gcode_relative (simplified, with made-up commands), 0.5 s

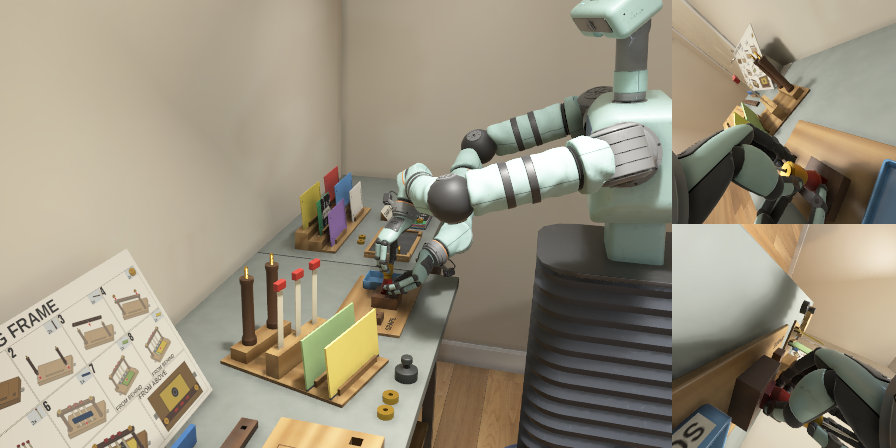R 489 130 51, 87 18 -46, -20 98 0, 18, tips 14 22 104, 17 53 106, 3 53 107. L 499 130 103, -1 0 -100, -33 -95 0, 16, tips 13 -24 105, 19 -52 106, 3 -52 106. Base. Camera 202 1492 695, 28 -90 -33, -96 -30 0

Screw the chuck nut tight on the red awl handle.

T1 G91 G1 X0.0 Y0.0 Z0.0 A0.0 B0.0 C0.0 S3.9
T2 G91 G1 X-0.9 Y-0.7 Z-0.1 A0.0 B0.3 C1.9 S14.8
T2 M100 (thumb) 1.7 12.3 3.5
T2 M100 (index) 2.3 -5.1 0.8
T2 M100 (middle) -0.5 -7.5 2.6
